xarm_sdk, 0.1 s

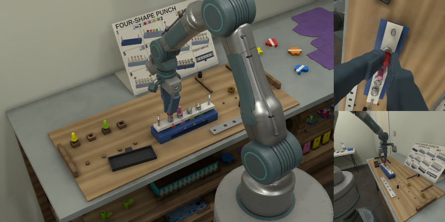R 504 -28 116, -5 2 -100, 99 -16 -5, 11. Base. Camera -482 761 1174, 60 -47 -65, -64 -77 -4
arm.set_servo_cartesian([504.4, -27.5, 116.3, -177.2, -0.4, 80.5])
arm.set_gripper_position(99)
base.move(0.0, 0.0, 0.0)

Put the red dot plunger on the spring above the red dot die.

arm.set_servo_cartesian([503.4, -27.1, 111.2, -177.1, 0.0, 80.5])
arm.set_gripper_position(0)
base.move(0.1, 0.0, 0.0)
